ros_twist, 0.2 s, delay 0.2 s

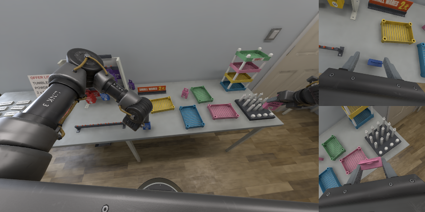R 560 -604 269, 56 -15 -82, -26 -97 -1, 53. L 505 142 138, 61 6 -79, 10 -99 0, 69. Base. Camera 128 4 691, 65 4 -76, 6 -100 0

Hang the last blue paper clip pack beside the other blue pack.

right_twist: {linear: {x: 0.000, y: 0.000, z: 0.000}, angular: {x: 0.00, y: 0.00, z: 0.00}}
right_gripper: {position: 0.051}
left_twist: {linear: {x: -0.009, y: -0.013, z: -0.024}, angular: {x: 0.01, y: 0.05, z: 0.00}}
left_gripper: {position: 0.069}
cmd_vel: {linear: {x: 0.000, y: 0.000}, angular: {z: 0.00}}
